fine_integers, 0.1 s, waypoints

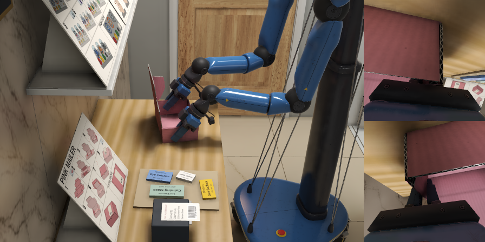R 587 -89 46, 64 4 -76, -4 100 2, 17. L 581 118 25, 63 2 -78, -3 100 0, 13. Base. Camera 794 1629 1061, -13 -83 -53, -99 15 1
58652,-8921,4615,-352,24411,365,1663,58066,11823,2514,-338,24623,170,1341,0,0,0

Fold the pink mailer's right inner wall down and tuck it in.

58894,-9040,4042,-321,24385,159,1091,58128,11922,1137,-370,24474,120,1022,-8,-13,4
